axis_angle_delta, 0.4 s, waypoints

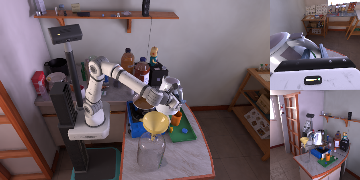R 617 -227 1379, 81 39 -44, 39 -92 -9, 31. Base. Camera 275 -935 2037, 8 77 -63, 100 -7 4

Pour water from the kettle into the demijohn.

position: 1.6 -11.1 1.1; rotation: 0.12 0.04 -0.99 15.8; gripper: 0.0
base: 0.0 0.0 0.0
